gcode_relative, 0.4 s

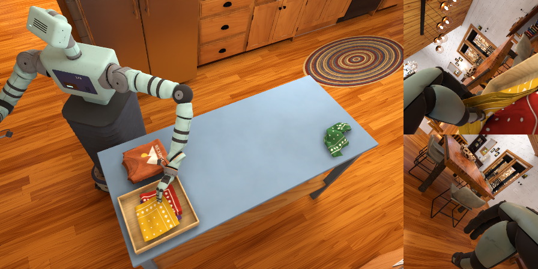R 545 -202 1012, 26 5 -97, 95 17 26, 31, tips 12 17 104, 18 61 105, 3 62 105. L 467 528 929, 58 -5 -82, -81 7 -58, 1, tips 12 -30 106, 18 -43 106, 3 -43 106. Base. Camera 864 787 2098, -56 -11 -82, -24 97 3

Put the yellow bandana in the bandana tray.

T1 G91 G1 X0.0 Y0.0 Z0.0 A0.0 B0.0 C0.0 S31.4
T2 G91 G1 X-20.4 Y1.3 Z-5.4 A-0.2 B2.3 C-0.4 S0.0
